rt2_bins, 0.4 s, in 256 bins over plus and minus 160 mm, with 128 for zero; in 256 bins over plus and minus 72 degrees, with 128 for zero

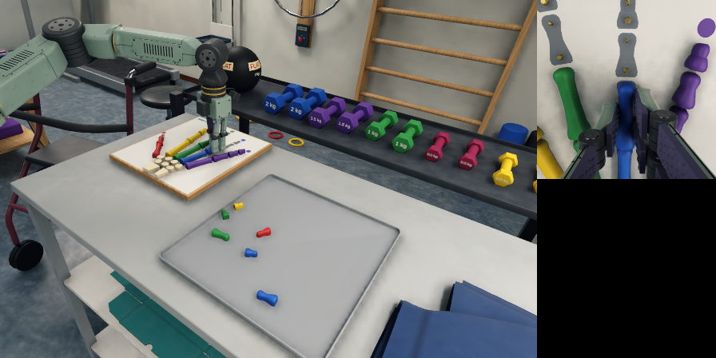R 747 -212 42, 0 0 -100, -13 -99 0, 14. Base. Camera 126 -839 511, 68 48 -55, 60 -80 5

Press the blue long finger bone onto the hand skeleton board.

0 128 128 123 128 128 128 254 128 128 128
